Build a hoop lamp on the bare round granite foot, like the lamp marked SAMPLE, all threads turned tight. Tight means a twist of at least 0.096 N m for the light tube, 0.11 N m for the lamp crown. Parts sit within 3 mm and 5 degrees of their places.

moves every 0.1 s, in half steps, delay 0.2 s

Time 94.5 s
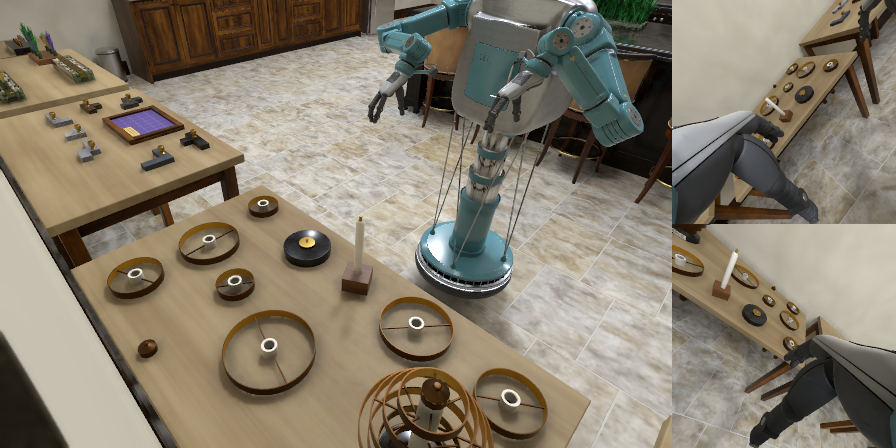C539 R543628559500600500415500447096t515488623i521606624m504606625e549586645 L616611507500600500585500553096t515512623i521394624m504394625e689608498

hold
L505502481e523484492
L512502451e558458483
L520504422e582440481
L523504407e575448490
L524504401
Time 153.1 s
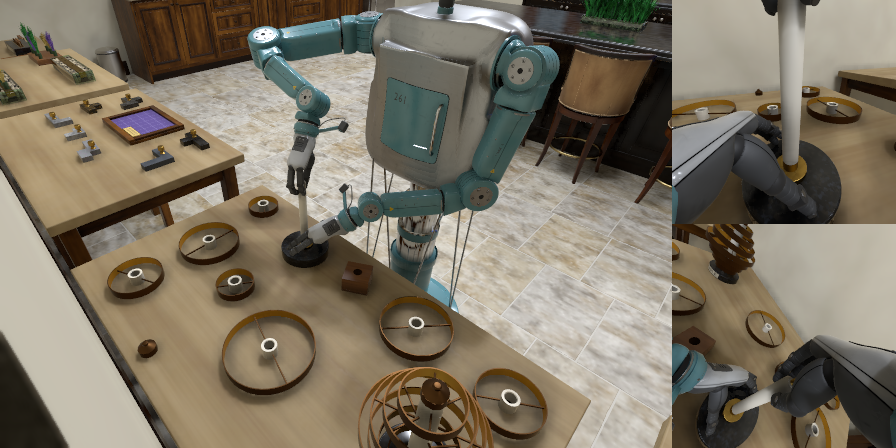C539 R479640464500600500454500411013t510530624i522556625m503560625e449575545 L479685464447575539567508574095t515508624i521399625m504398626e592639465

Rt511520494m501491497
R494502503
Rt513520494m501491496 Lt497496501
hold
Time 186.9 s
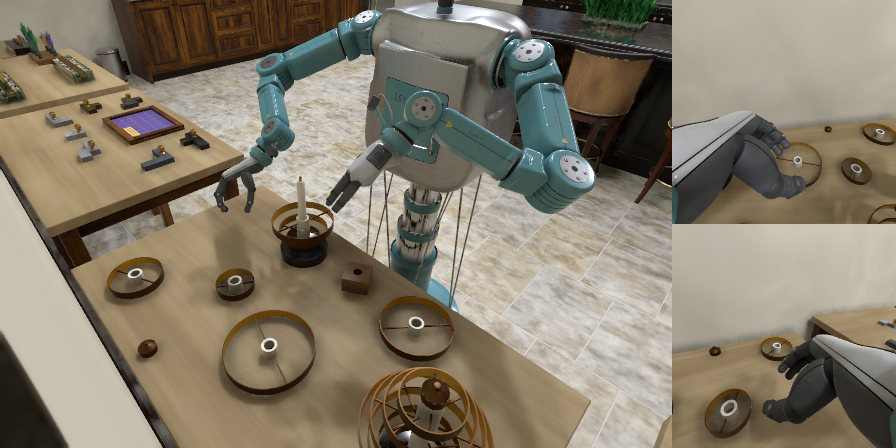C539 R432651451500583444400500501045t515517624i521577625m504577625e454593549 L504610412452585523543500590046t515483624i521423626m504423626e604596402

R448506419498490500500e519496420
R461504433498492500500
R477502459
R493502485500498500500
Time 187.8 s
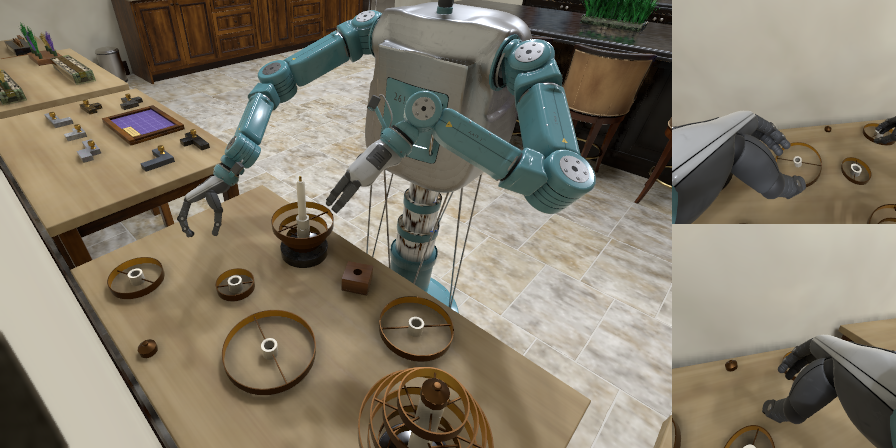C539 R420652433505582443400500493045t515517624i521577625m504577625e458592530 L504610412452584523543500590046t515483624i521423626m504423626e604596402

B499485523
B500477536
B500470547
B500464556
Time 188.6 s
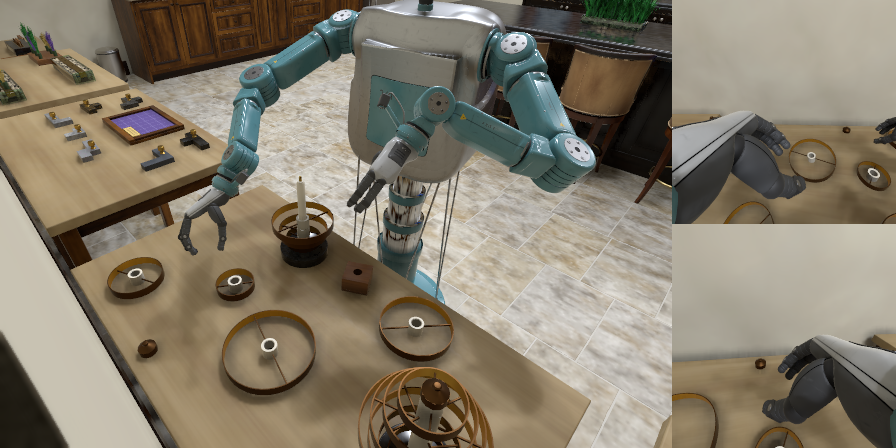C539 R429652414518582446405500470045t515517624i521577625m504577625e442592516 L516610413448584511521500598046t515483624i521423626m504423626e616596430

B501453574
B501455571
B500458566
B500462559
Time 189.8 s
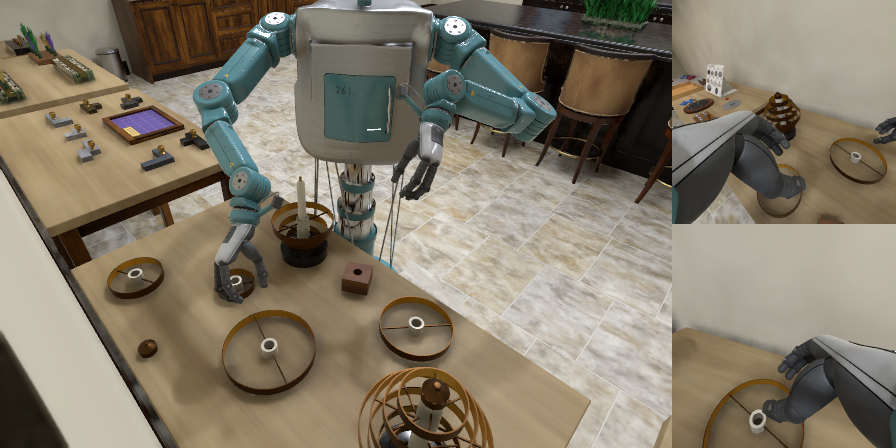C539 R458652385540582459428500431045t515517624i521577625m504577625e426592485 L536610423448585487476500597046t515483624i521423626m504423626e620596478

hold
R500502500 L500502500
R502512500e504536510 L500512500e490528502
R502528500e505576517 L500528500e482562503
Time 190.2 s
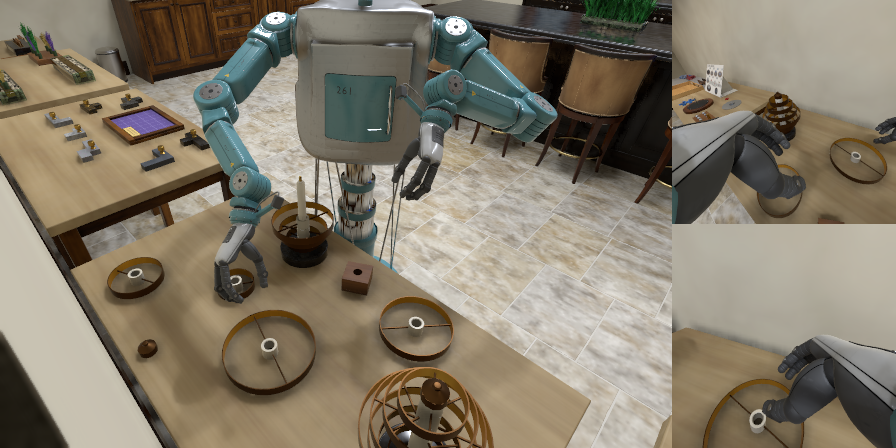C539 R458652385540582459428500431045t515517624i521577625m504577625e426593485 L536610422448585487476500597046t515483624i521423626m504423626e620596478

R500546500e509598519 L500544500e478582504
R500554498500500500500e515600518 L500552498e479586505
R500554500e517592516 L500554498e481582505
R500546500e512580510 L500548500e484570501
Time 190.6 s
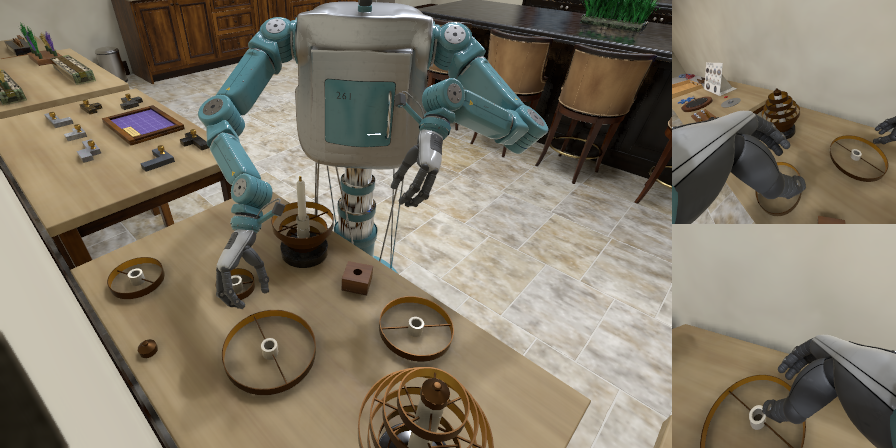C539 R458658385540582459428501431045t515517624i521577625m504577625e427605488 L536616422448585487476500597046t515483624i521423626m504423626e617606479

R500540500e509574509 L500542500e484566499
R500542500e513574508 L500542500e482566499
R500540500e516574510 L500540500e482566499
R500536500e520576509 L500536500e479566497
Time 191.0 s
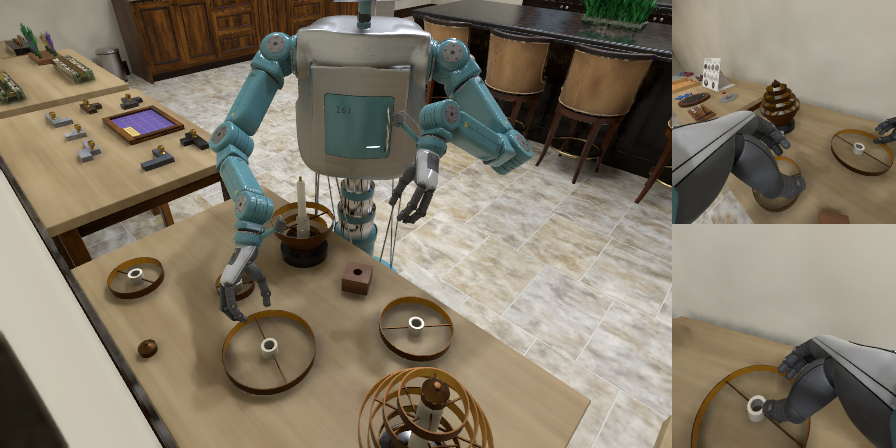C539 R458668385540582459428501431045t515517624i521577625m504577625e430623490 L536626422448584487476500597046t515483624i521423626m504423626e613622480

R500526500e522574509 L500526502e474564492
Re526554508 Le473546494
R500500500
R500496500
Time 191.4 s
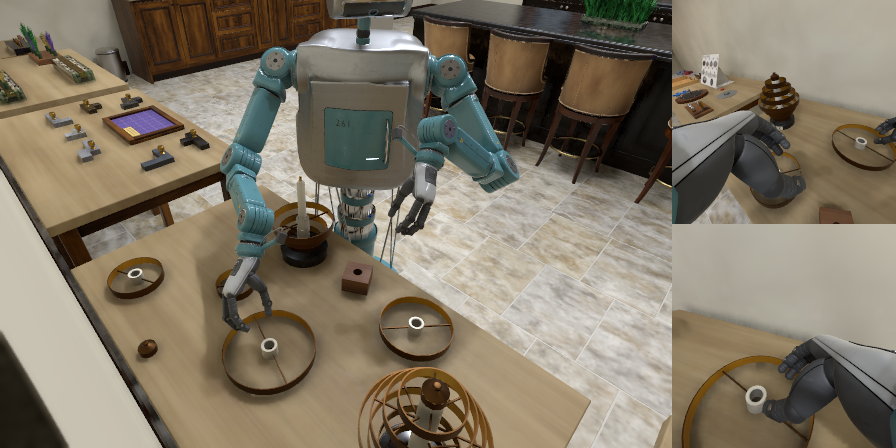C539 R458676385540582459428501431045t515517624i521577625m504577625e434639492 L536634422448584487476500597046t515483624i521423626m504423626e609637480

hold
hold
hold
R502502500
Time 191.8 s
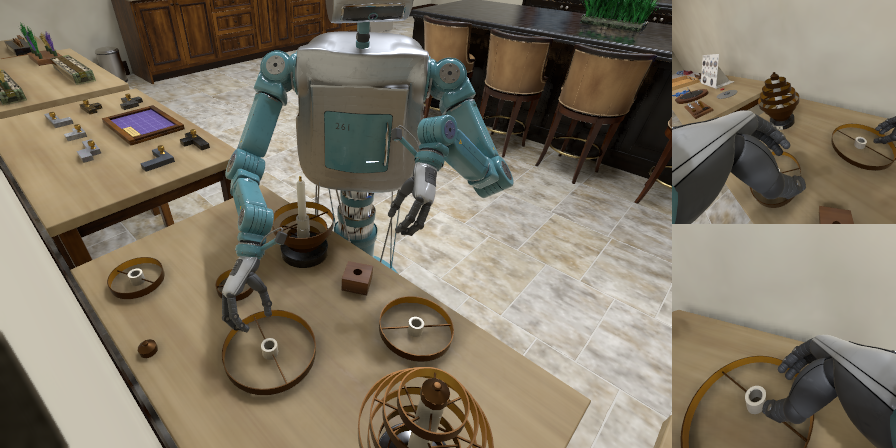C539 R458676385540582459428500431045t515517624i521577625m504577625e436642493 L536634423448584487476500597046t515483624i521423626m504423626e607639479

R504502499498500500500
R504502497
hold
hold
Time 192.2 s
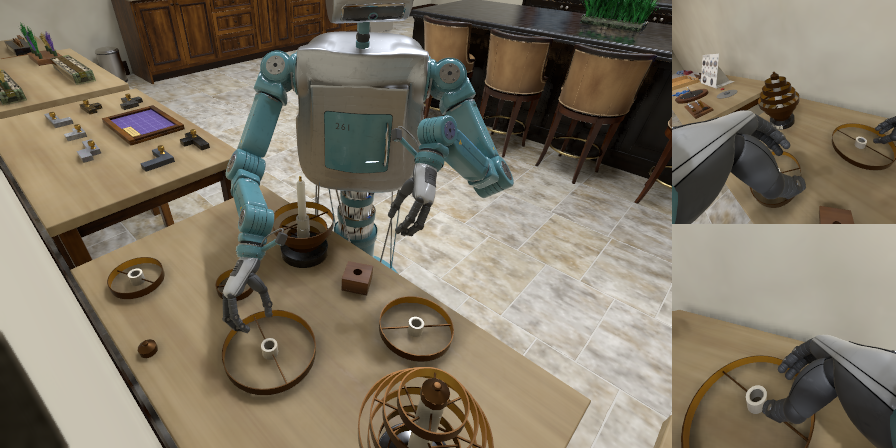C539 R458676385540582458428500431045t515517624i521577625m504577625e436642493 L536634422448584487476500597046t515483624i521423626m504423626e607639479

hold
R509520491
R519540481
R524548476
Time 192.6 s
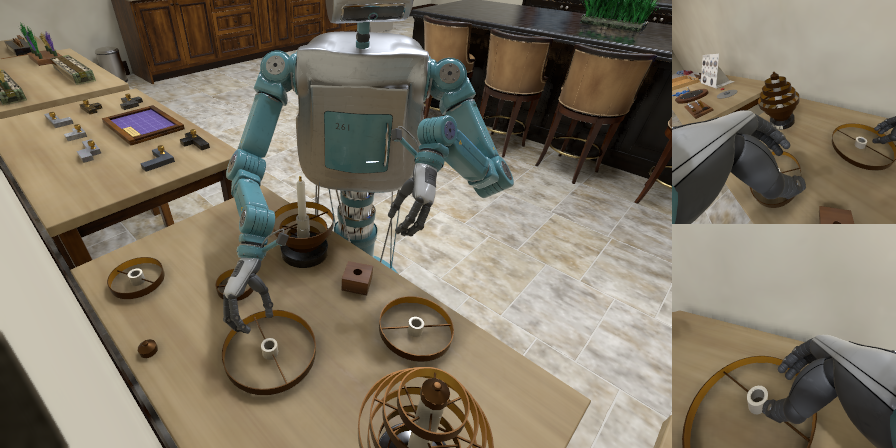C539 R459677384540582458428500431045t515517624i521577625m504577625e437642492 L536634423448584487476500597046t515483624i521423626m504423626e607639479

R522546476
R519540481
R516530485
R509516492
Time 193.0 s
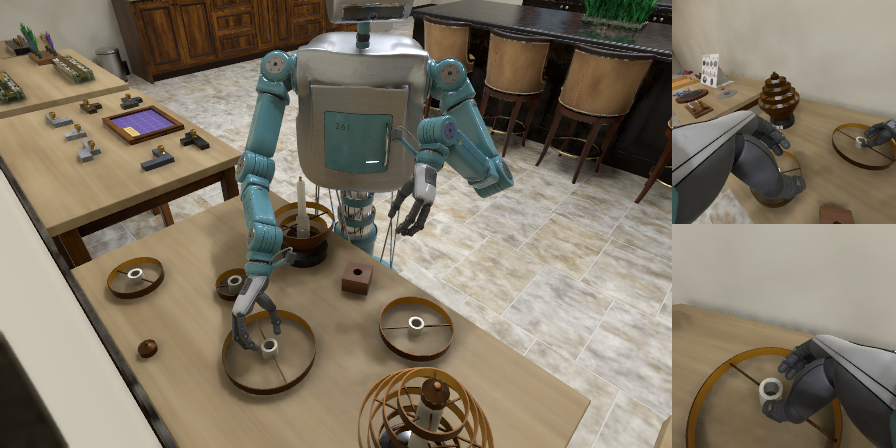C539 R464687379540582459428500431045t515517624i521577625m504577625e445640487 L536634422448585487476500597046t515483624i521423626m504423626e607639479

hold
hold
Rt500504500i500498500m500497500 L512522488
Rt500506500i500496500m500495500 L524544474
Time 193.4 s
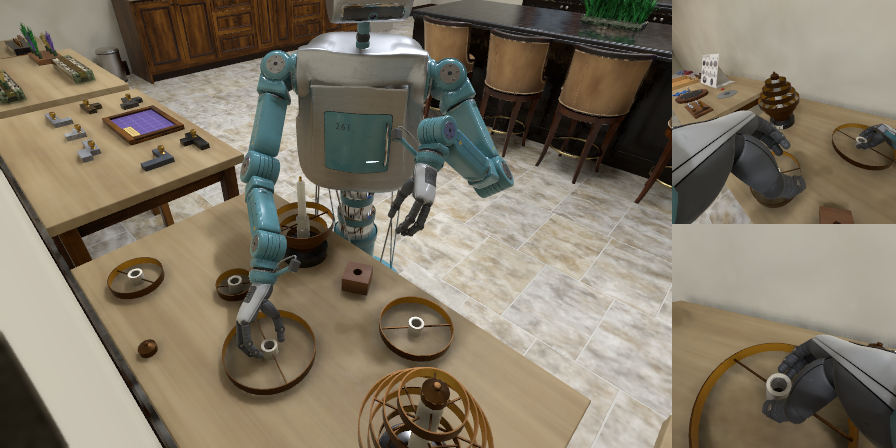C539 R465689378540582458428500431045t515517624i521577625m504577625e447640486 L536634423448584487476500597046t515483624i521423626m504423626e607639479

Ri500496500m500495500 L534560462498500502500
R500500500500498500500t500504500i500496500m500495500 L540568459
Rt500503500i500496500m500495500 L542574457498500502500
Rt500503500i500496500m500495500 L541574455500500502500
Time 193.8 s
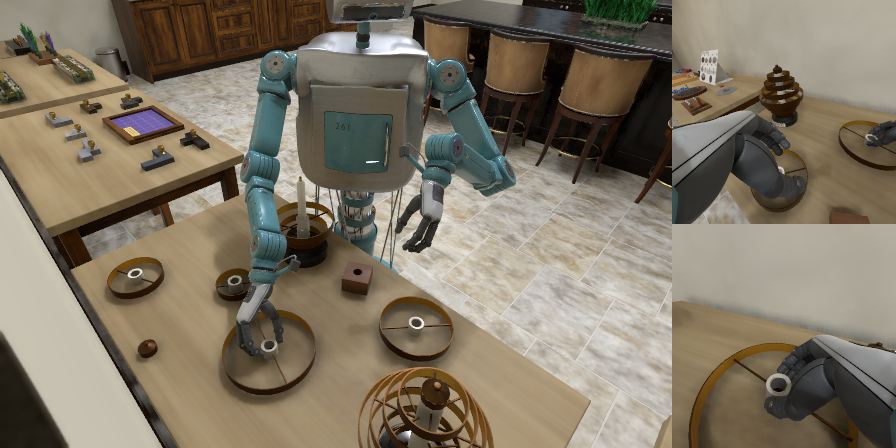C539 R465689379540582459428500431035t516522624i521573625m504572625e447640486 L543646415447584487476500597046t515483624i521423626m504423626e612642486

Rt499503500i500496500m500495500 L541576455501500504500
Rt499499500i500496500m501500500 L544574456
R500502500500498500500t499500500i500501500m500499500 L542572459498498502500
Rt500507499i500498500m500497499 L538568459
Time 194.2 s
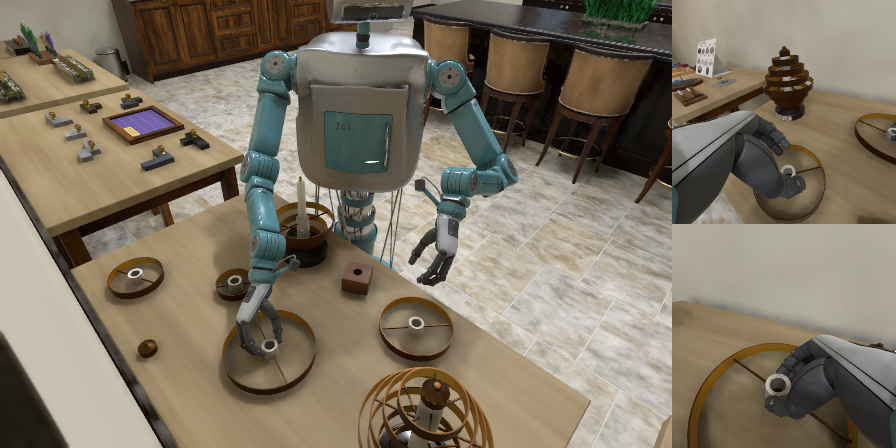C539 R465689378540582459428500430030t515523625i521569625m504568626e447640486 L551662406445583488477499597046t515483624i521423626m504423626e616643491

Rt501515497i499494498m500495498 L533562464498500502500
R500494500500498500500t502518495i499489497m500494497 L528550471
R500468500500496500500m500494498 L518528483
R500438502500494500500i500489497m500493498
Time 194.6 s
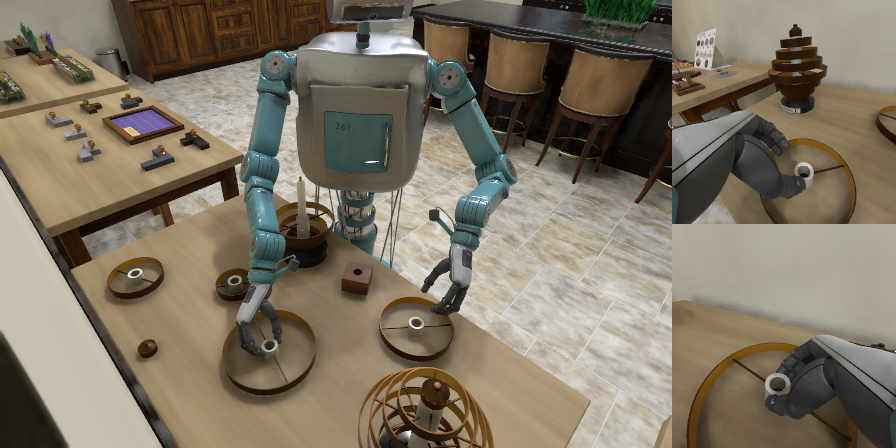C539 R465689379540582459429500429027t515525624i521568625m504567625e447640486 L559675398444582487477500597046t515483624i521423626m504423626e615644492

R501416516500484500500t501511497i500492498m501496499
R501408532502470500500t501513497i500491498m501495499
R503410544502464500500t501515497i499490498
R506412552500462500500t502517496i499489497m500494498e428484518
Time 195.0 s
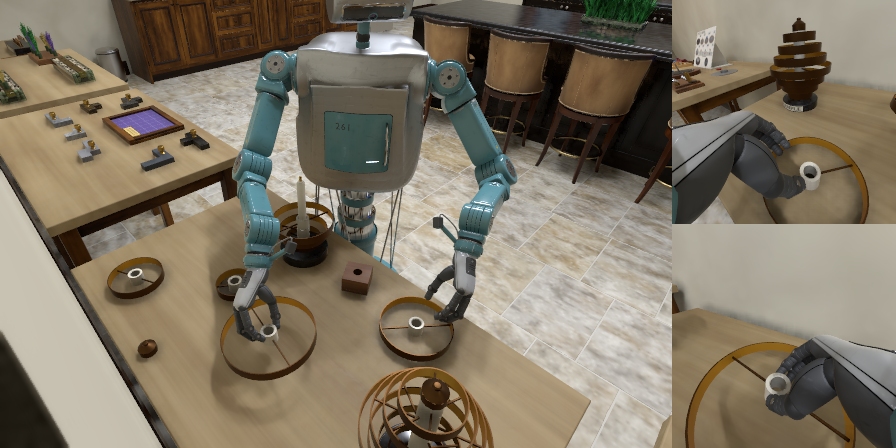C539 R465673382545582465438500421027t515525624i521568625m504567625e438639489 L559676397444582487477500597046t515483624i521423626m504423626e615644492

R509414555500462500500
R507414558502462500500
R507416558502462502500
R507414558500462502500
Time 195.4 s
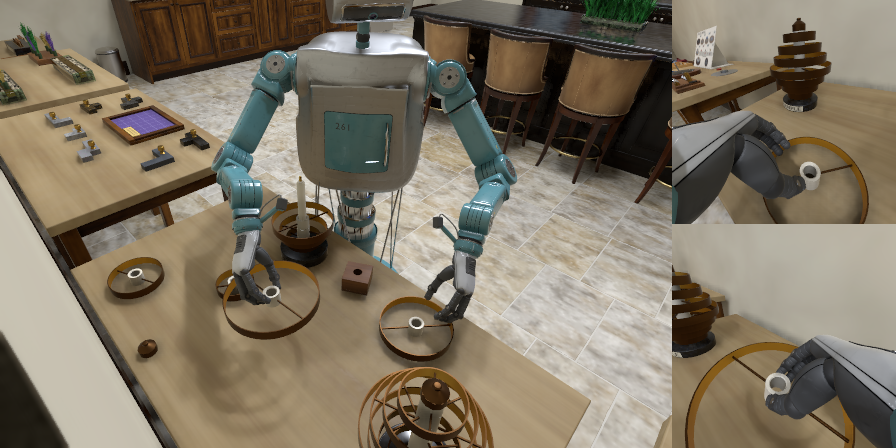C539 R467655394552583478461500408027t516525624i521568625m504567625e424636493 L559676397444582487477500597046t515483624i521423626m504423626e615644492

R508416560500462500500
R508420563502462500500
R509424567502462500500
R510430573500462500500
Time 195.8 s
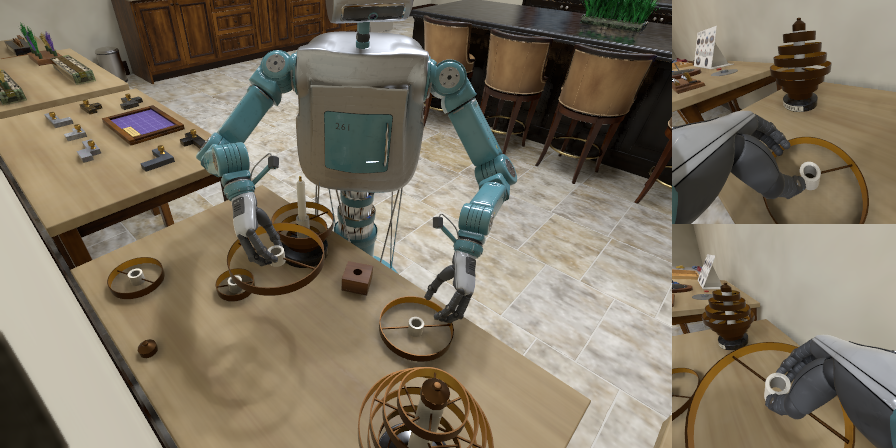C539 R469638407555583493487500401027t516525624i521568625m504567625e416630494 L559676397444582487476500597046t515483624i521423626m504423626e615644492

R511438579500462500500
R512446585502462500500
R514456589502462500500
R515464593500462500500
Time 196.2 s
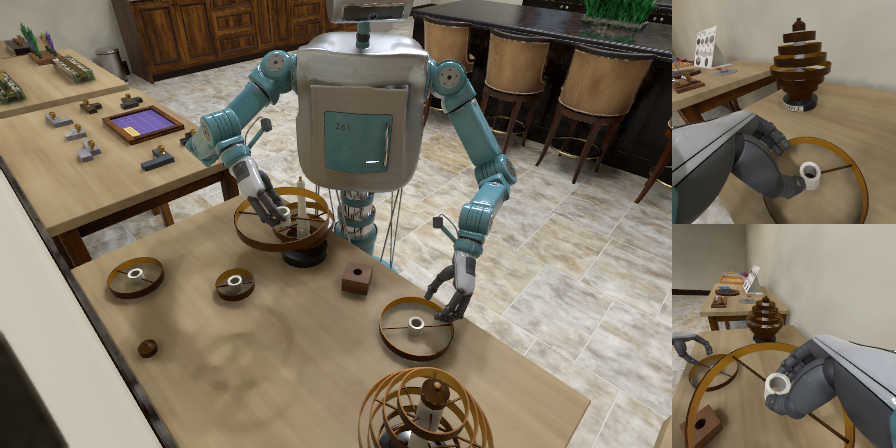C539 R472625425554584508515500401027t516525624i521568625m504567625e409625497 L559676397444582487476500597046t515483624i521423626m504423626e615644492

R513476595500462502500
R514484597500462502500
R516492597502464500500
R515498595502464500500
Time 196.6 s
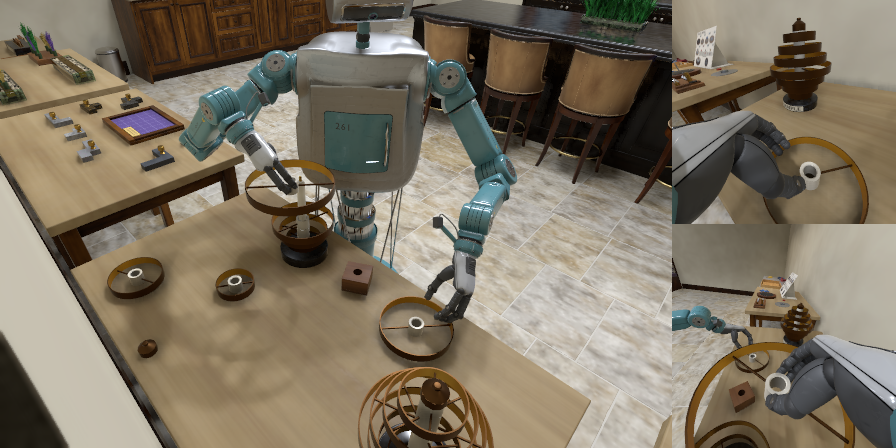C539 R475619445549585521541499409027t516525624i521568625m504567625e405624501 L559676397444582487476500597046t515483624i521423626m504423626e615644492

R514502585502468500500
R511504569502474500500
R507502541502484500500
hold
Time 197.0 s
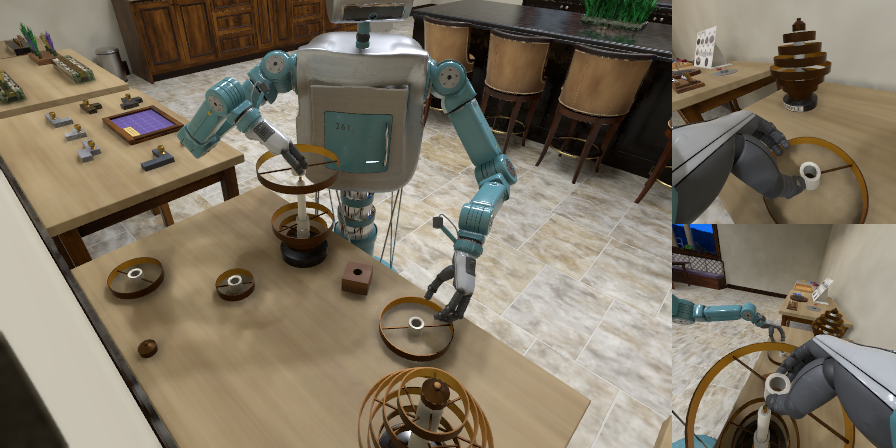C539 R478619464542585532560500420027t516525624i521568625m504567625e402625506 L559676397444582487476500597046t515483624i521423626m504423626e615644492

hold
hold
hold
hold
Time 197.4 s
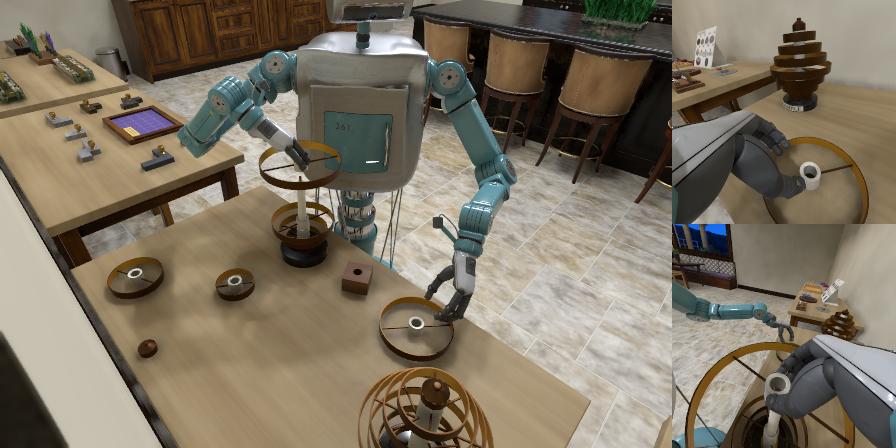C539 R478619465541585534563500422027t516525624i521568625m504567625e402625506 L559676397444582487476500597046t515483624i521423626m504423626e615644492

R502500498
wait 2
R500498500
Rt500517496m500495499
hold
R498510498498500498500
R495526497496500499500
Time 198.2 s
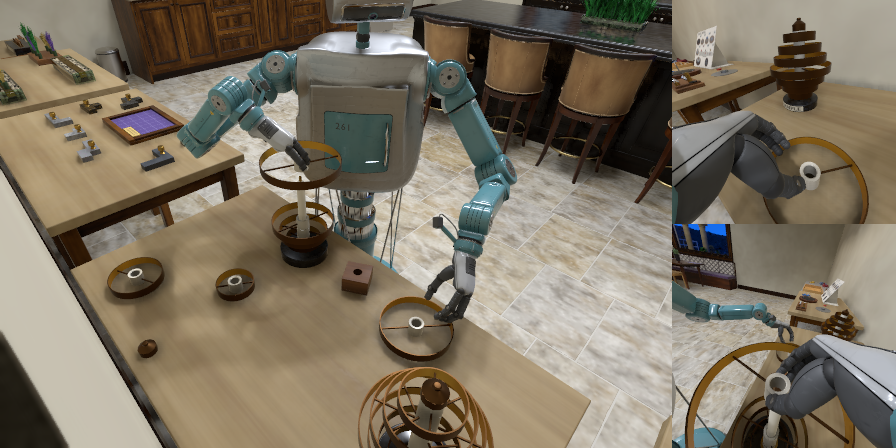C539 R478619465542585534563500422027t515525624i521568625m504567625e402625506 L559676397444582487476500597046t515483624i521423626m504423626e615644492

R493538497496500499500
R498542498
R500546500498500500500
R500552500
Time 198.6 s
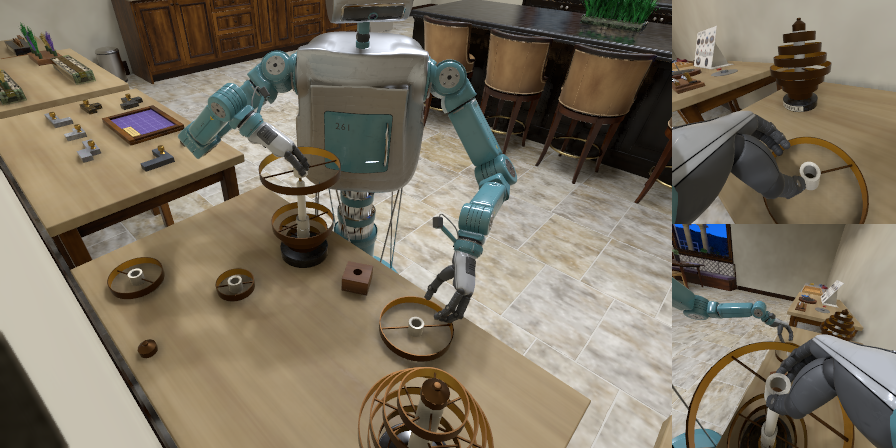C539 R477624465542585532563498422027t514525624i521568625m503567626e401627510 L559676397444582487476500597046t515483624i521423626m504423626e615644492

R500562500 L493512497
R500578500 L481530493
R500588500 L470544491
R498586500 L466548491
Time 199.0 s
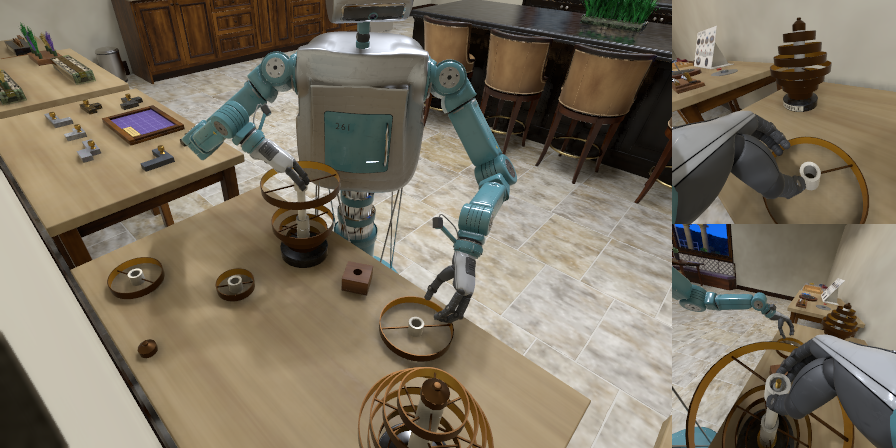C539 R477635465542585531563498422027t514525624i521568625m503567626e401632516 L559676397444582487476500597046t515483624i521423626m504423626e615644492

R500574500t503517495 L468544493
R500558500 L475536494
R500536500 L485526496
R500516500 L494512499
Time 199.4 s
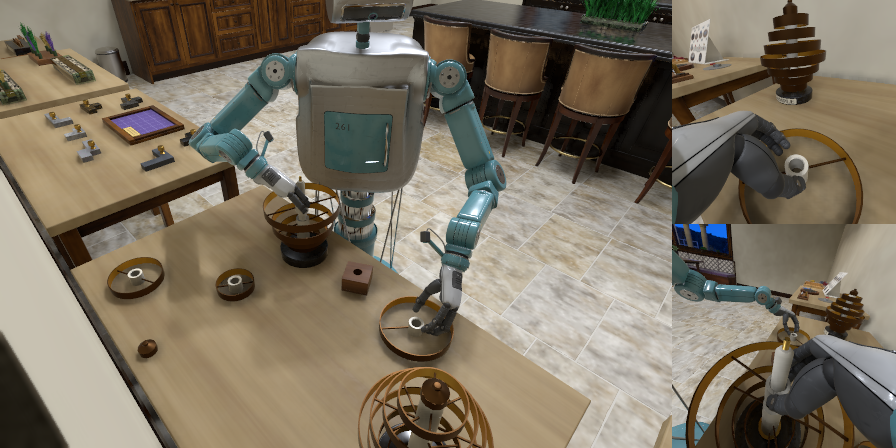C539 R477653465542585531563498422027t514525624i521568625m503567626e403637524 L552686395444582487477500597046t515483624i521423626m504423626e608648491

hold
hold
Rt501512497i500491498m501496499 Lt500497500i500504500m500503500
Rt500504499i500497499m500499499 L500500500500498500500t500495500i500506500m500505500
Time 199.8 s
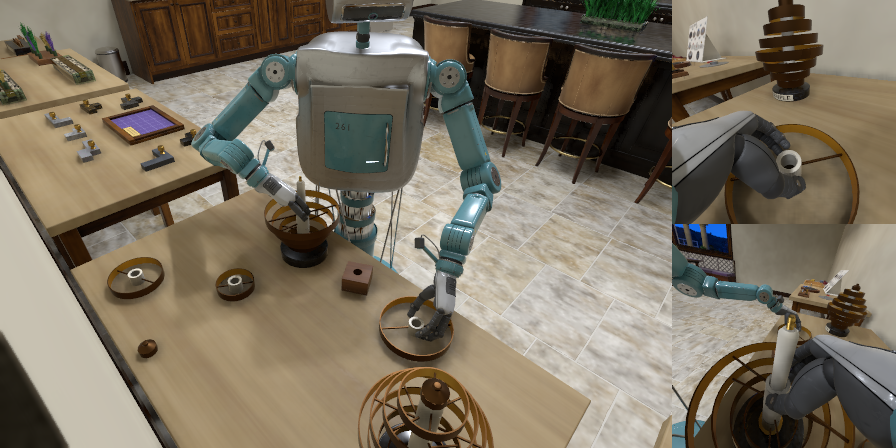C539 R477658464542585531563497422027t516526624i521568625m503567626e403638525 L550689395444582487476500597046t515483624i521423626m504423626e605649490

Rt500499500i500501500m500501500 Lt500495500i500506500m500505500
R498496498500498500500t500499500i500502500m500502500 Lt500495500i500506500m500505500
R486472490t500499500i500502500m500502500 Lt500496500i500506500m500505500
R472446478500502500500t500498500i500502500m500503500 L500500500500498500500t500496500i500506500m500505500
R451434471500510500500t500495500i500505500m500507500 Lt499500500i500502500m500506500
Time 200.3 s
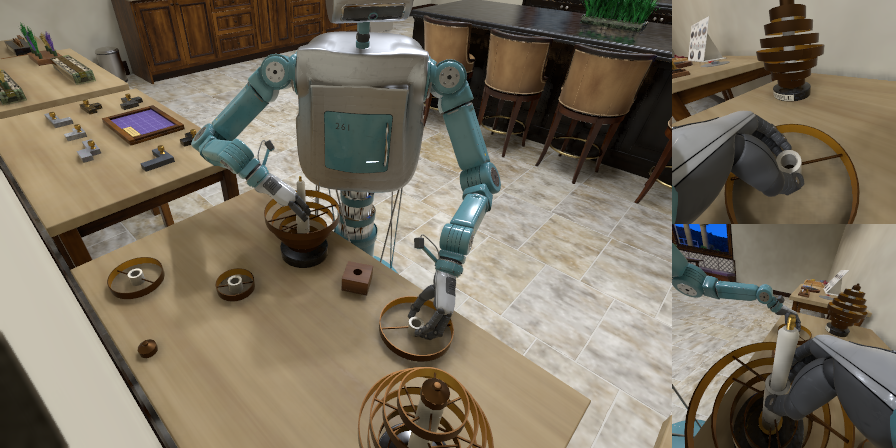C539 R477657464542585532563498423031t516524624i521570625m504568625e403637524 L550689395444582486476500597033t516478625i521430626m504429626e605649491

R432440468502518500500t500493500i500506500m500508500 Lm500506500
R412466472502526498500 Lt500494499i500505499m500501499
R399494474502532498500t499497500 Lt501486497i499509497m500501498
R393516479502534500500 L500500500500498500500t501484496i499509497m500502498
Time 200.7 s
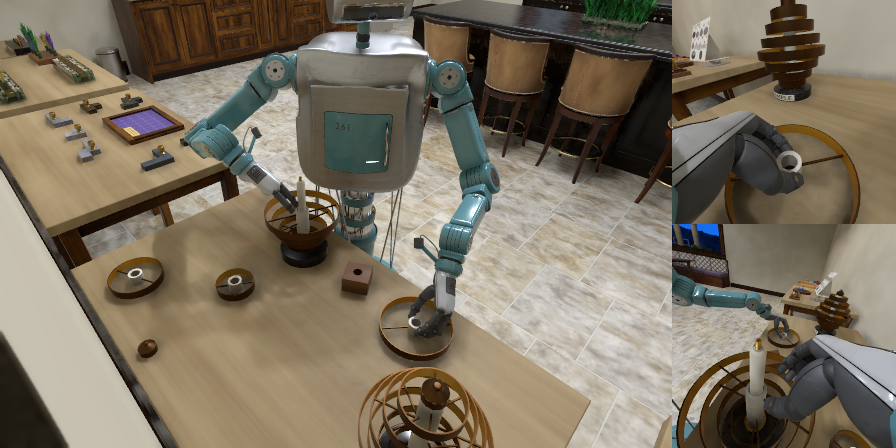C539 R465644458545585528556498417042t516519624i521576625m504576625e397630525 L550689395445582486475500597030t515479625i521433626m504434626e605649491

R394524481502534500500 L500494500t501486497
R394530481500536500500 L498466500i500509498m501504499
R396534482500536500500m501500500 L496434503498504500500t501487497i500510498e523484490
R396536484500534500500e498500537 L484412515500510500500e528478485
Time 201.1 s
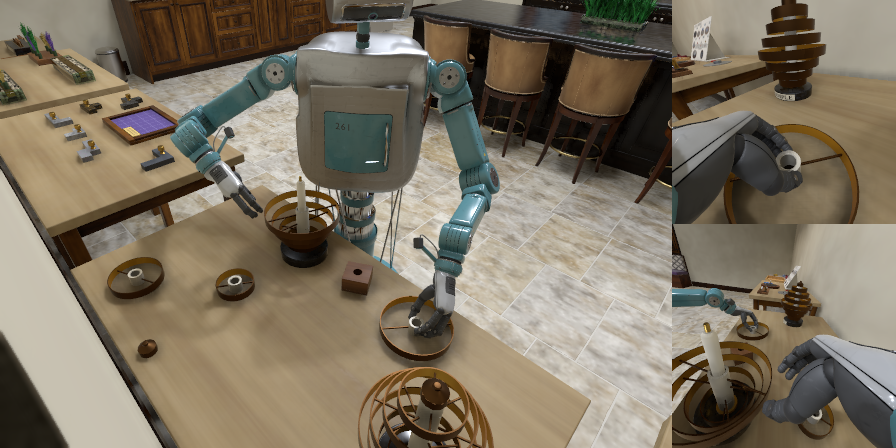C539 R446647454551584518536498407045t515517624i521577625m503577625e393626534 L550689395445582485474500597028t515476624i521434625m504433625e604649491

R396536484502534500500 L468404529502516500500t501485496i499511497m500505498e522478484
R396536482502534500500 L456404540500518498500t502483496i499512496m500506498e514480484
R396536482500534500500 L452408544500518498500
R398534484500536500500 L450410544502518500500t502482496
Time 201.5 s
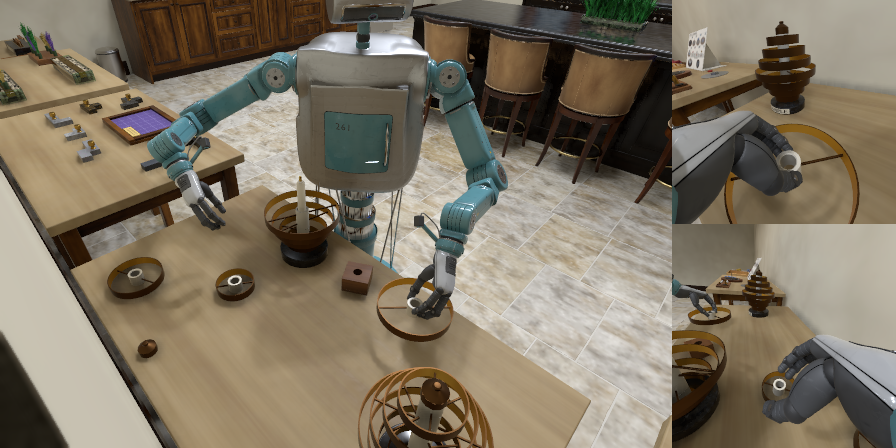C539 R423654450555583505511498401046t515517624i521577625m504577625e392625542 L547672398444582489480500598027t515476624i522434626m504433625e609646488

R398534484500536500500 L449412547502520500500
R398536484500534500500 L447414547500520498500
R398536482500534500500 L447414549500518498500
R400536482500534500500 L445416549500518500500
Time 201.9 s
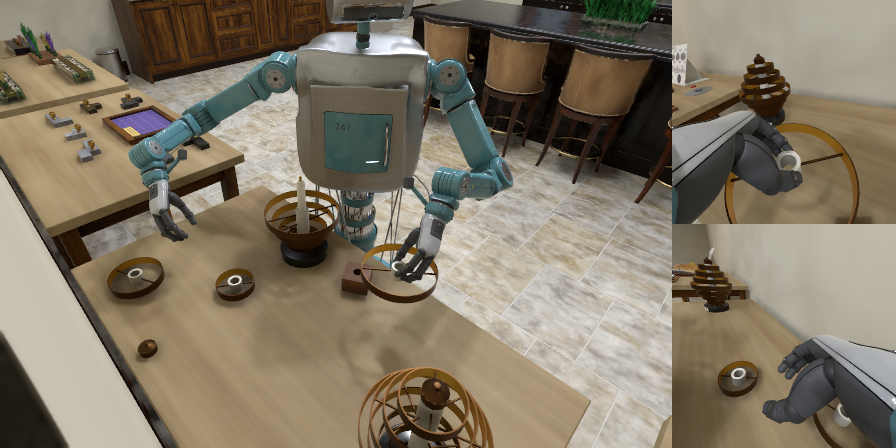C539 R398662446555583489482499402046t515517624i521577625m504577625e393627544 L535651410444583497495500600027t515476624i522435625m504433625e609641482

R400534482500536500500 L442420552500518500500
R400534484500534500500 L438426557502518500500
R404534483500534500500 L435434559502520500500
R414530483500530500500 L429442564500520498500
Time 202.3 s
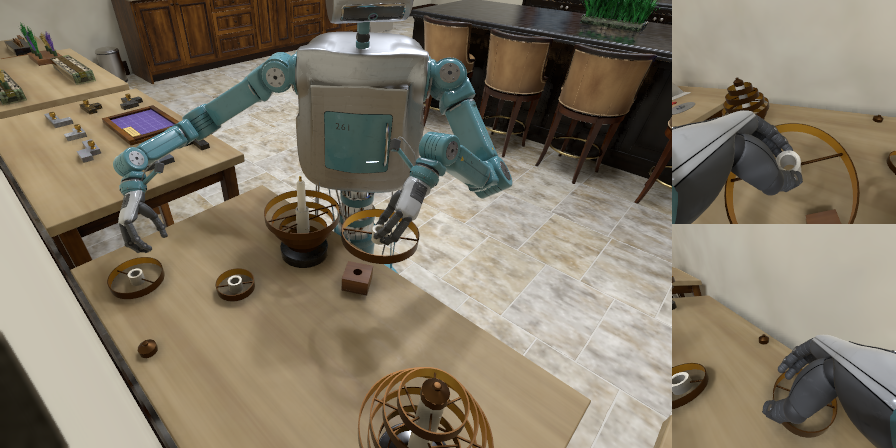C539 R377670442551582476458499409046t515517624i521577625m504577625e394629538 L523633421445583504508501600027t515476624i522435625m504433625e602636474

R431524487500524500500 L426452569500518498500
R460514492500514500500 L424460569500518500500
L422470571500518500500
L421482574500518500500e448474476
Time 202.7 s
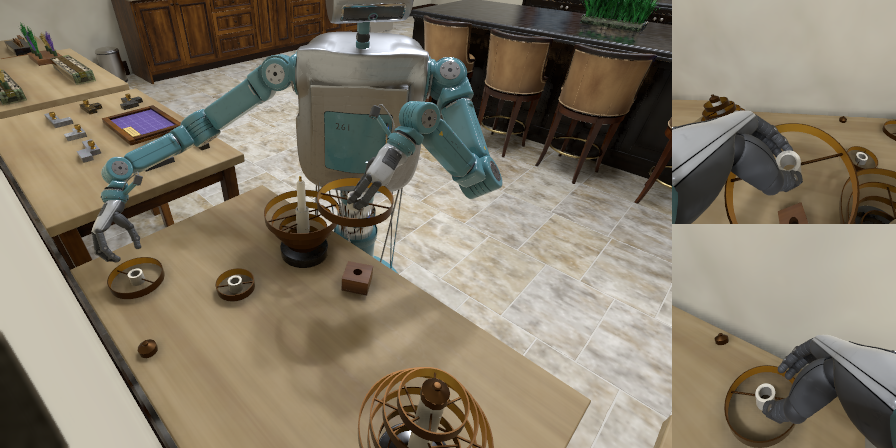C539 R360676439547582466442500419046t515517624i521577625m504577625e395629530 L508622435447584511521500598027t515476624i522435625m504433625e590632467

L419490576500518500500e463456470
L419498576500518500500e470446466
L423502573500518500500e460454476
L431504564502516500500t503482496e450474490
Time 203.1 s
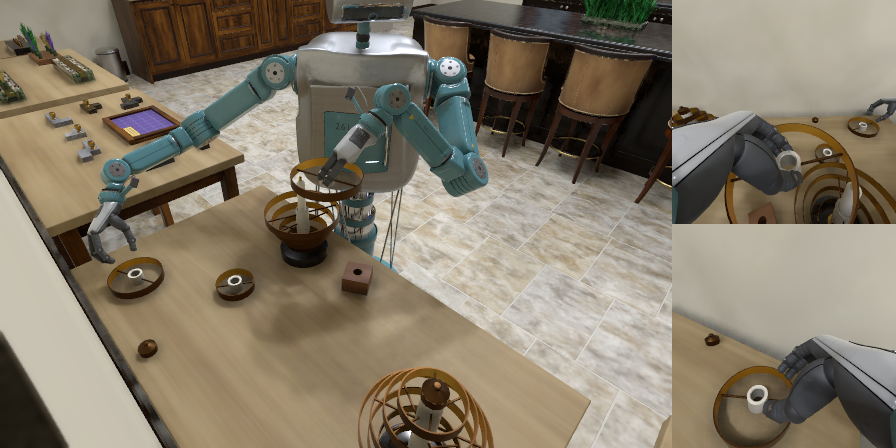C539 R359676439546582466441500419046t515517624i521577625m504577625e395629530 L494619450449584517532501595027t515476624i522435625m504433625e582627463

L444502552502514500500
L468502529500508500500
hold
L500500500
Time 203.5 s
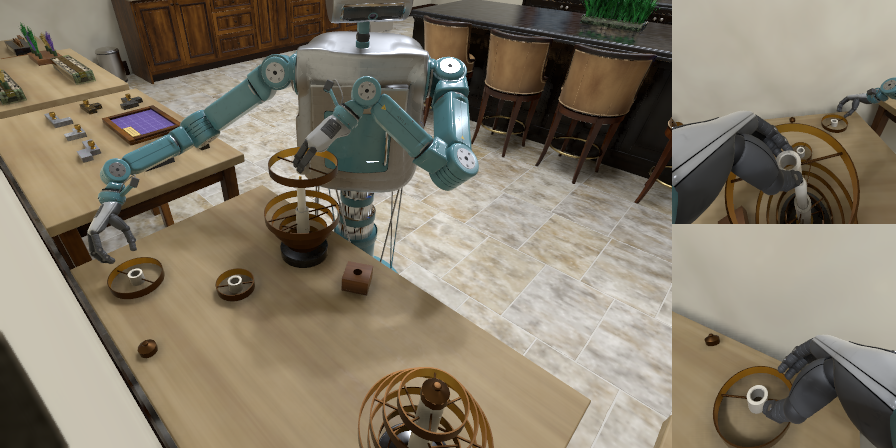C539 R359676439546582466441500419046t515517624i521577625m504577625e395629530 L478619465452585523544500590027t516476625i522435625m504433625e571620460

hold
hold
hold
L500520500502500500500
L500540500
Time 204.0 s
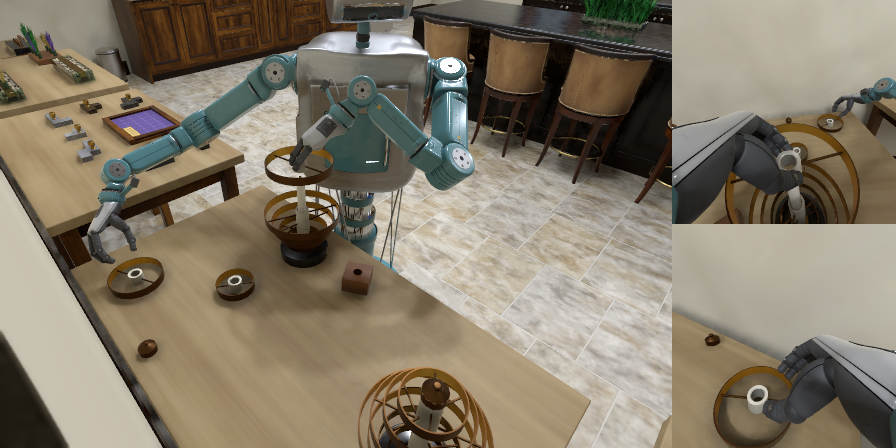C539 R359676438546582466441500419046t515517624i521577625m504577625e395629530 L478619465452585523544500590027t516476625i522435625m504433625e571621460

L502548500502500500500
R502502498 L502546500
R511518490 L500552500
R519538483 L500562500
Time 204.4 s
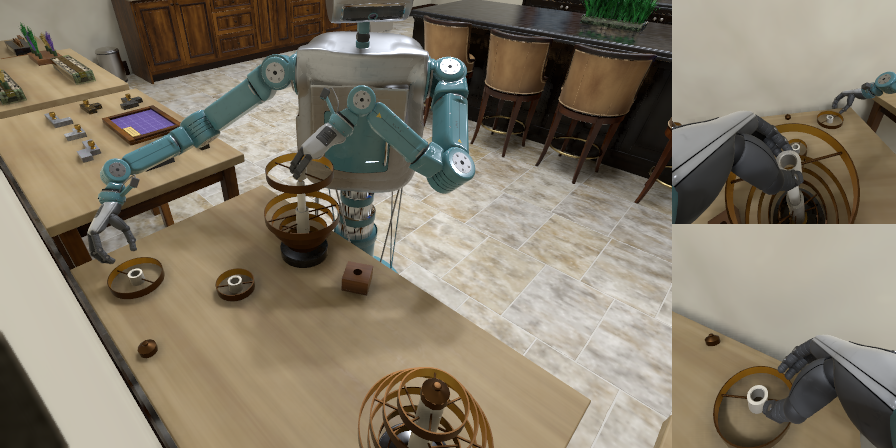C539 R359676438546582466441500419046t515517624i521577625m504577625e395629530 L478626465452584525544499590027t516476625i522435625m504433625e573625462

R525548480 L500574500
R525546482 L500578500
R524540484 L500566502e522528521
R518532487 L502550500e518518513
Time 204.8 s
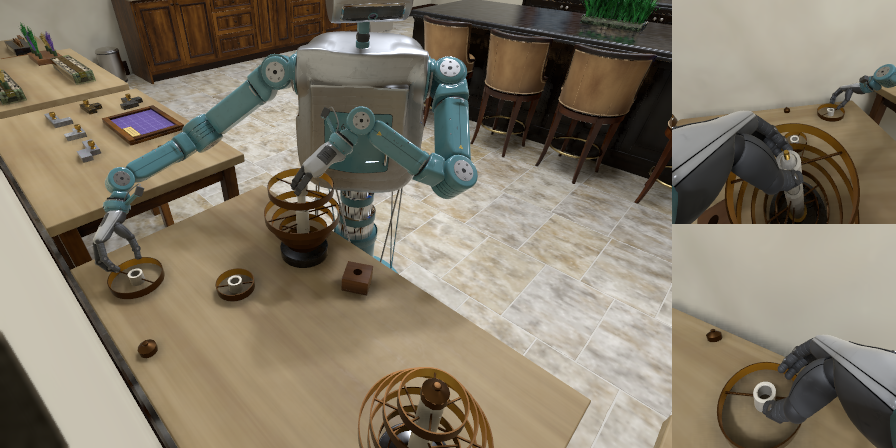C539 R363684435546582466441500419046t515517624i521577625m504577625e399633526 L478641465452584525544499590027t516475625i522434625m504433625e578634468

R511516492 L500528500
hold
hold
hold
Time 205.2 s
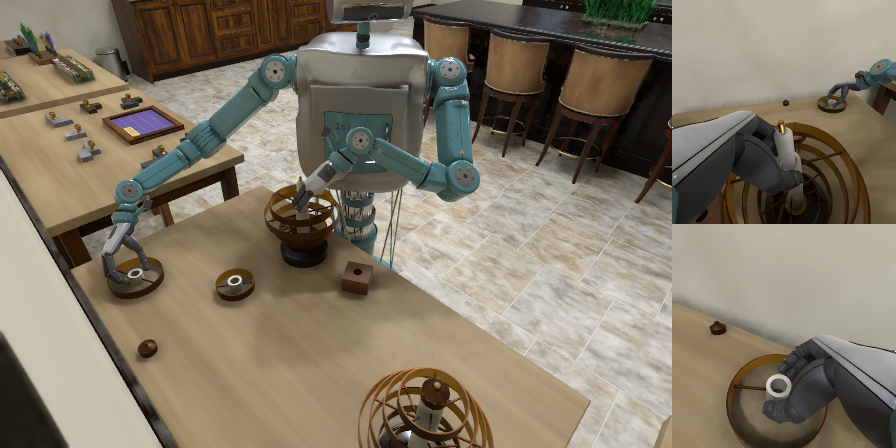C539 R367689433546582466441500419046t515517624i521577625m504577625e401635524 L478650465452584525544499590027t516475625i522434625m504433625e580637470

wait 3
R498500502
hold
R498500500
hold
hold
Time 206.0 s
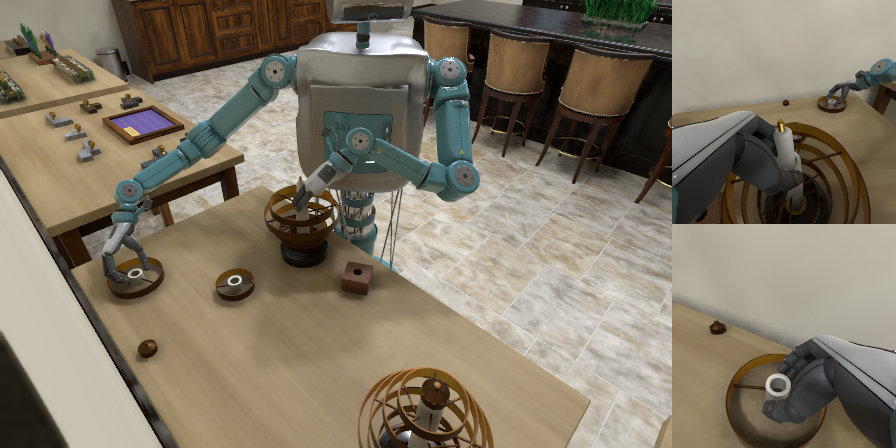C539 R366689433546582466441500419046t515517624i521577625m504577625e401635525 L478650465452584525544499590027t516475625i522434625m504433625e580637470

hold
Rt500505500i500495500m500495500 Lt500491498i499506499m500502500
Lt501500500i500501500m500501500
Rt500505500i500495500m500495500 L500500500500498500500t500501500i500499500m500499500
Rt500504500i500495500m500495500 L504496499t500501500i500499500m500498500
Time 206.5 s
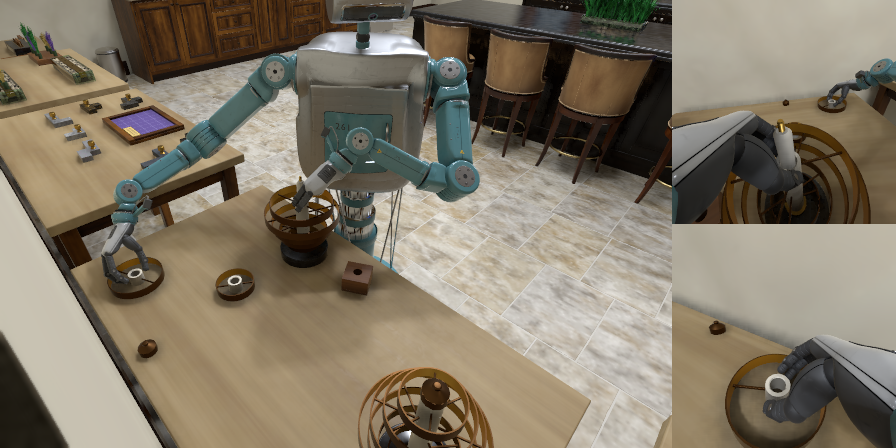C539 R366689433546582466441500419039t515520624i521573625m504574625e401635524 L478650465452584525544499590028t516476625i521434626m504433625e580637470

R500500500500498500500t500504500i500495500m500495500 L515474493t500501500i500498500m500497500
Rt500504500i500495500m500495500 L532446483t500502500i500498500m500497500
Rt500499500i500501500m500495500 L548430474t500508499i500491499m500492499
Rt500501500i500499500m500499500 L563432465t499506500m500493500
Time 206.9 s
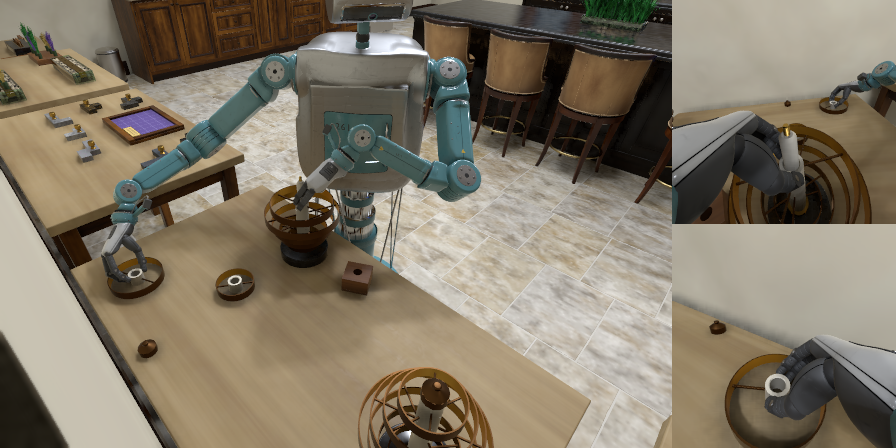C539 R366689433546582466441500419031t515523624i522569626m504568626e401635524 L481645463452584524543499590033t516478625i522431626m504430625e582634468

R500500500500498500500t501508499i499495499m500498499 L576446457
Rt501516497i499490498m500497498 L585464450e585466500
Rt501519495i499489497m500495498 L590478445
R500496500 L594484442i499500500
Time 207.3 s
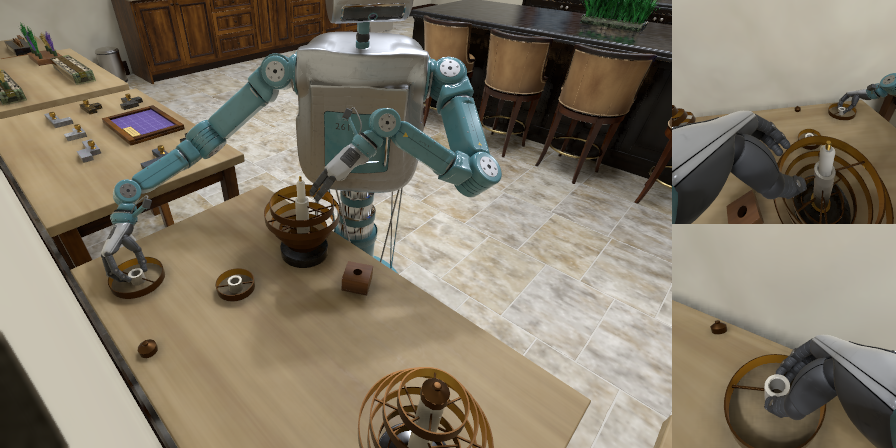C539 R366689433547582467442500418029t515523625i521568625m504567625e401635523 L497633454452584524543499590047t515484625i522422625m504423625e596627465

R502470500500498500500i500488497m500493498 L594490442
R506440501500496500500 L592494443
R529422503500488500500t502517496 L592496445
R556422507500480500500 L594498442
